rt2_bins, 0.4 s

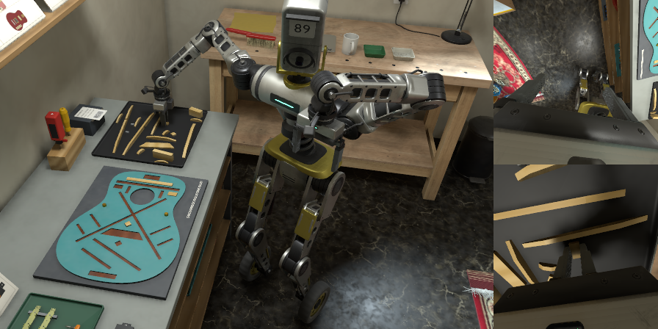R 119 -613 21, 0 0 -100, -87 -49 0, 17. L 341 265 425, 0 0 -100, 0 -100 0, 110. Base. Camera 1200 730 1181, -60 -48 -64, -65 76 3

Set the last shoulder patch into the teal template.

0 143 135 157 128 128 128 255 128 128 128 128 128 128 0 128 128 128
